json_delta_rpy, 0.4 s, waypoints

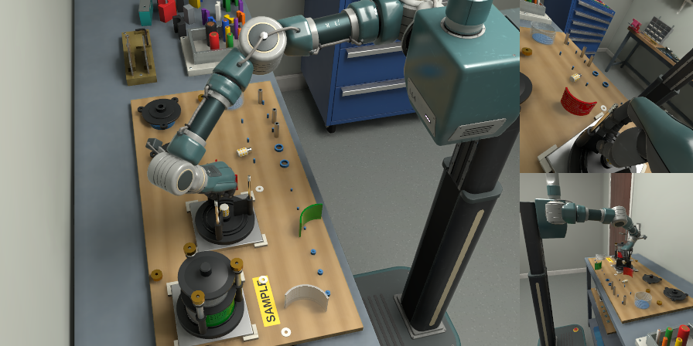R 535 -51 97, -2 -16 -99, -90 -42 8, 0, tips 15 41 124, 24 54 125, 7 53 125, -10 43 56, -22 42 51. Base. Camera 627 813 1088, -15 -67 -73, -97 22 0

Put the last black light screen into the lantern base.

{"arm": {"position": {"x": -0.6, "y": 0.3, "z": -2.3}, "rotation": {"roll": 0.1, "pitch": 0.0, "yaw": 0.0}, "thumb": {"thumb_x": 0.6, "thumb_y": 7.9, "thumb_z": -2.5}, "index": {"index_x": -0.5, "index_y": -3.6, "index_z": -1.5}, "middle": {"middle_x": -0.8, "middle_y": -4.7, "middle_z": -2.2}, "ring": {"ring_x": -0.1, "ring_y": -0.2, "ring_z": -0.1}, "little": {"little_x": 0.6, "little_y": -0.8, "little_z": 0.8}}}
